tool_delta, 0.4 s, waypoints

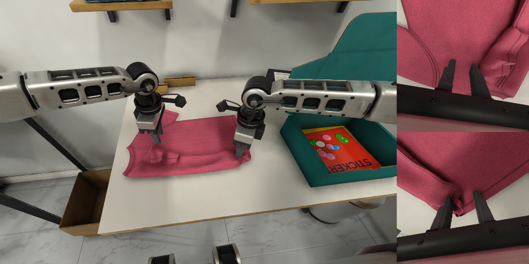R 134 449 305, 0 100 -6, 39 6 92, 36. L -131 431 346, 0 100 0, -8 0 -100, 26. Base. Head -8 50. Camera 1246, 0 77 64, 100 0 0

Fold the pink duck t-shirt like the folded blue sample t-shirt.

R500500501500500500501 L492550482500500500489 B500500500
